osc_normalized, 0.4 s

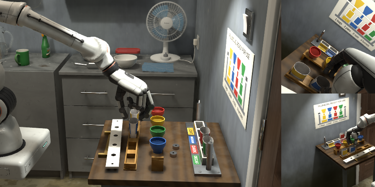R 562 90 112, 0 0 -100, 100 9 0, 41, tips 21 35 176, 34 98 178, 9 98 178, -14 57 94, -30 56 84. Base. Camera 754 -1206 694, -12 93 -35, 99 13 1

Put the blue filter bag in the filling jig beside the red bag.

[0.002, 0.004, -0.137, 0.000, 0.000, 0.000, 0.39, 0.000, 0.000, 0.000, 0.000, 0.000, 0.000, 0.000, 0.000, 0.000, 0.000, 0.000, 0.000, 0.000, 0.000, 0.000, 0.000, 0.000, 0.000]
